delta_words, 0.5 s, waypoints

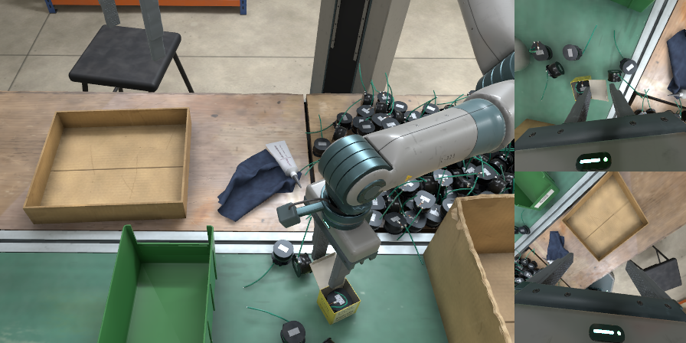R -218 473 702, 0 100 0, -70 0 71, 128. L 124 694 360, 0 100 1, -44 0 90, 46. Camera 763, 1 77 63, 100 -1 0

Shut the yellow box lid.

R right 0 tipaway 0 L right 9 up 18 near 18 tipaway 0
